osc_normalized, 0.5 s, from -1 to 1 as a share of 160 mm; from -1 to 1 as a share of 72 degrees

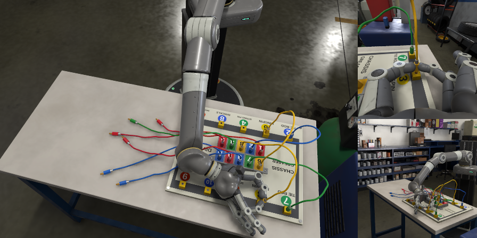R 882 -85 59, 61 74 -28, 77 -63 2, 4, tips 0 -16 159, 30 96 176, 0 11 161, -30 95 176. Base. Camera 1083 -406 919, -55 12 -83, 22 98 0

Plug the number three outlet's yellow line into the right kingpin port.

[-0.004, -0.008, -0.014, 0.000, 0.000, 0.000, 1.00, 0.000, 0.000, 0.000, 0.000, 0.000, 0.000, 0.000, 0.000, 0.000, 0.000, 0.000, 0.000, 0.000, 0.000, 0.000]
